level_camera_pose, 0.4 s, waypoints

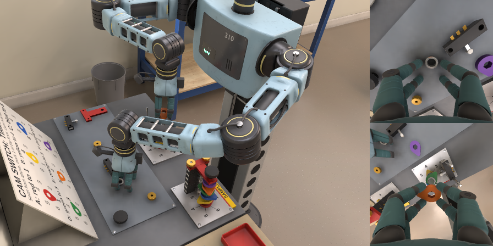R 0 722 884, 0 100 0, -3 0 100, 19, tips 19 -18 130, 19 17 130, -19 18 131, -19 -18 131. L -99 867 717, 0 100 0, 12 0 99, 33, tips 18 24 131, 19 -24 131, -19 -24 131, -19 25 131. Camera 887, 6 65 75, 100 -9 0
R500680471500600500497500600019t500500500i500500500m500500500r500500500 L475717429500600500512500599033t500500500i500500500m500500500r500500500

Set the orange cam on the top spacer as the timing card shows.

R499684471500600500497500600004t500502499i500496499m500497499r500505499 L475718429500600500511500599034t501500500i500499500m500498501
